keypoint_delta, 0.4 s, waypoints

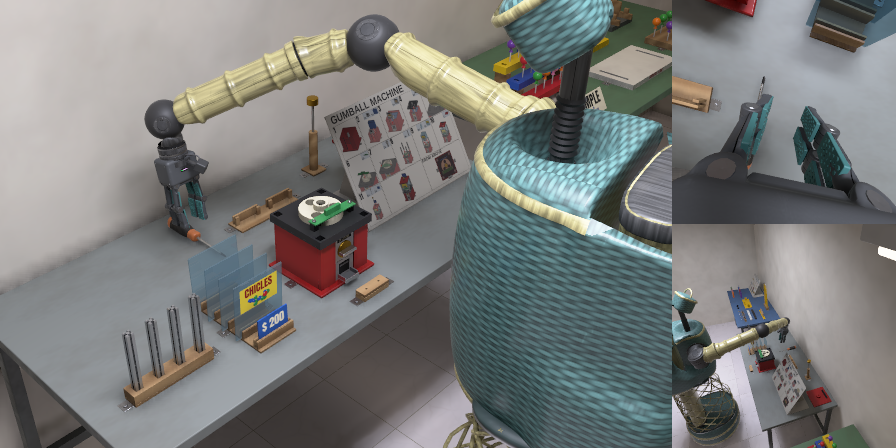R -339 1070 1655, 15 98 -14, -70 0 -72, 40. Base. Camera 1191, 0 55 83, 100 0 0

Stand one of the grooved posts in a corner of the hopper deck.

R534436360486502514486503514
